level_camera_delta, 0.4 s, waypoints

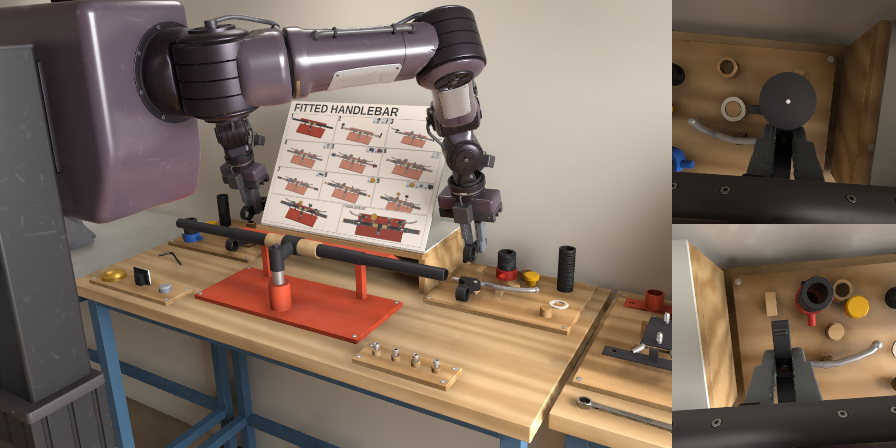R 254 457 1182, 18 96 21, 83 -3 -56, 15. L -229 455 1511, 12 96 24, 83 3 -56, 15. Base. Camera 545, -2 32 95, 100 5 0

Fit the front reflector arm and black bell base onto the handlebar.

R454467345494500490485 L376466398507500510485 B500500500
